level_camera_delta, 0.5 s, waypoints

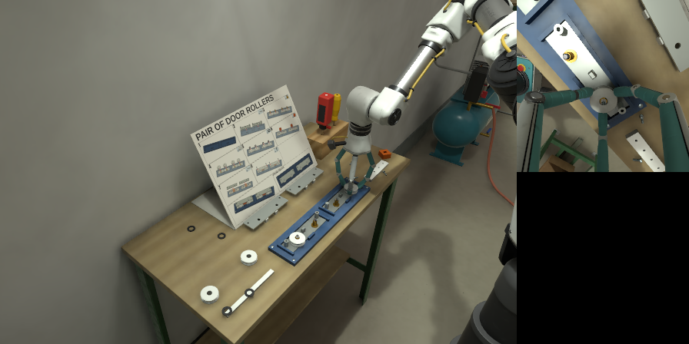R 280 766 950, 0 100 0, 30 0 95, 36, tips 0 -23 199, 21 13 199, -23 13 199. Base. Camera 801, -1 60 80, 100 1 0

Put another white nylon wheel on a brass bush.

R500502500500500500487t500500499i499499499m501499499 B500500500
